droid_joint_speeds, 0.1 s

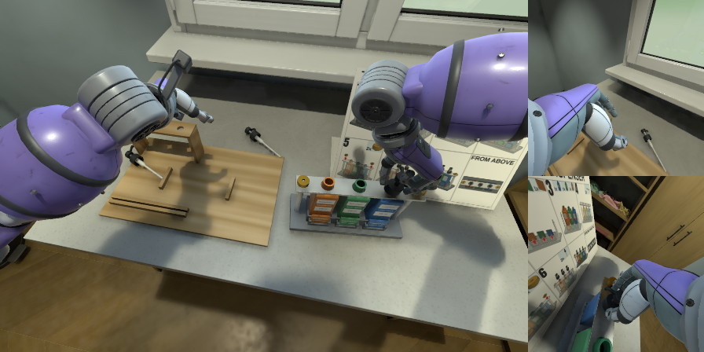R joints 116 41 -113 106 81 -106 171, 436 -250 165, 0 0 -100, -26 -96 0, 29, tips 16 24 125, 24 69 126, 6 68 125, -11 43 56. L joints 58 43 -39 126 17 -87 108, 540 156 244, 44 -45 -78, -71 -70 0, 26, tips 15 -18 125, 15 -75 125, 6 -43 74, -10 -40 66. Torso joints 456. Base. Head 3 54. Camera 148 4 572, 58 3 -81, 5 -100 0

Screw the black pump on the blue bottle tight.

[0.44, 0.09, -0.22, 0.48, -0.18, 0.09, -0.50, 0.61, 0.000, -0.024, 0.000, 0.000, 0.015, 0.000, 0.000, 0.027, -0.001, 0.000, -0.010, 0.041, 0.00, 0.00, 0.00, 0.01, 0.00, -0.01, 0.00, 0.72, 0.000, 0.000, 0.000, 0.000, 0.000, 0.000, 0.000, 0.000, 0.000, 0.000, 0.000, 0.000, -0.001, 0.000, 0.000, 0.00, 0.00, 0.00]
